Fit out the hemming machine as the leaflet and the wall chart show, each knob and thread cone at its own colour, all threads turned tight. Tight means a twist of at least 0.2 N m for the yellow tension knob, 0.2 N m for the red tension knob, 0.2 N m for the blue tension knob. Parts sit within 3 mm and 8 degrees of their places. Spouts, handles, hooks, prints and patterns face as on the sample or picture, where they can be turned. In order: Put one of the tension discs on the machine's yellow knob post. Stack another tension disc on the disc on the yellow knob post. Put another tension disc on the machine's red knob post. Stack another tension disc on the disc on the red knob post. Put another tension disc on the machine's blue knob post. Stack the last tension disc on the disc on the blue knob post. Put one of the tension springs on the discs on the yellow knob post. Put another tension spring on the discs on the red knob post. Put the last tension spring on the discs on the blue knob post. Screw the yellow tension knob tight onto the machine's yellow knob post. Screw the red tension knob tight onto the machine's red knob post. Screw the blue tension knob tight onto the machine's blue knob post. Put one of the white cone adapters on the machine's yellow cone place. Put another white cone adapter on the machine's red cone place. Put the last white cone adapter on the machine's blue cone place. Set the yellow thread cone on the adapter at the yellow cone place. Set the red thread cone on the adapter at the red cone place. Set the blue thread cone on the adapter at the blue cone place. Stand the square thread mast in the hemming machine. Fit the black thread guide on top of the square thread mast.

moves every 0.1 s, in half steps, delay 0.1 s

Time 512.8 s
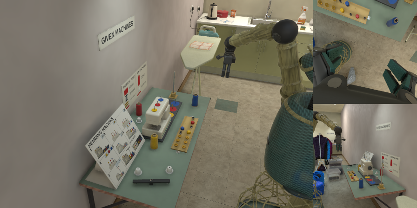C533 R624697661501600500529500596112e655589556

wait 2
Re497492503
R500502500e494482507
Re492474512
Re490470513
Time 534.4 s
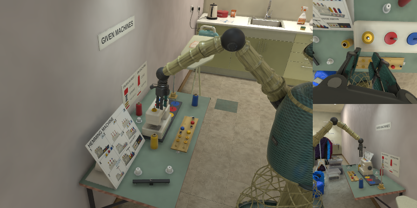C533 R513733602500600500562500579034e595600552

R561566474500538500500
R556572478499538498500
R550574481499536498500
R549576481499536498500
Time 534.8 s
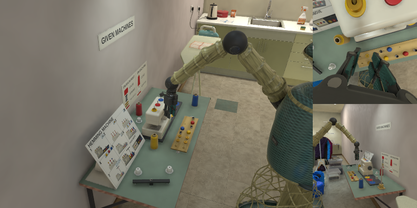C533 R526748597500600500581500558034e593603546

R549578481500538500500
R549576481500538500500e476532484
R549576481500538500500
R549576481500538500500
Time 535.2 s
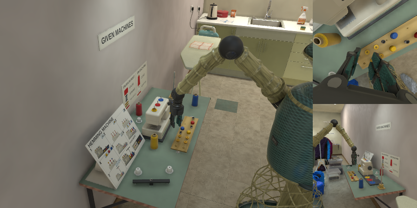C533 R537765593500600500595500533034e588610543

R552574480500538500500
R554570479500536500500
R554564479499534498500
R543548484499528498500
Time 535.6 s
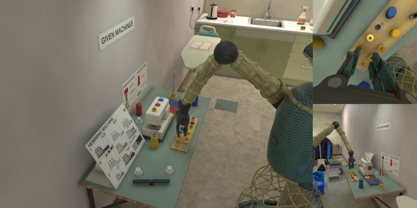C533 R548781588500600500600500505034e583616546

R529534487500520500500
R517516493
hold
hold
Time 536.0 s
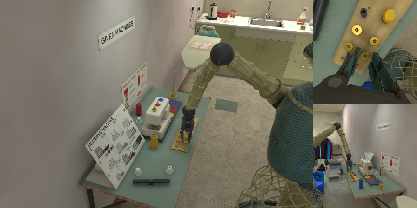C533 R554787586500600500600500493034e582617549

R500500500500500500500
R500502500
R500516500
R498530501
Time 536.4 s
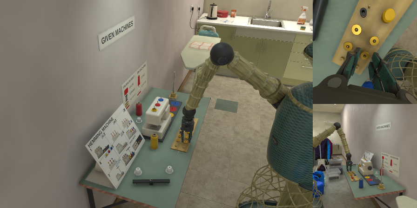C533 R554788586500600500600500493034e581618550

R498526501
R498514501
hold
hold
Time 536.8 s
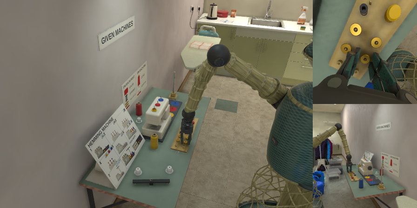C533 R554792586500600500600500493034e579621552

R502498499500500500466
R500500500
hold
hold
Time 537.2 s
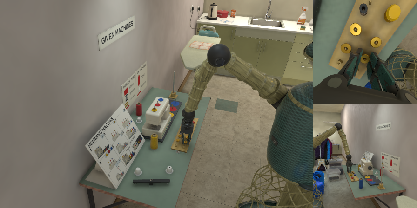C533 R554792586500600500600500493023e579621552

R500496500
R498480501e510488483
R495458504e519478468
R483436520e526472459
R467422536e528474458
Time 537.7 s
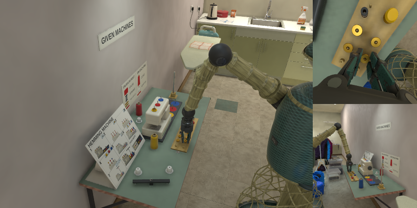C533 R553786587500600500600500493023e582616547

R456418545e525476463
R454418546e522480471
R452416545e519482479
R454418546e516484487
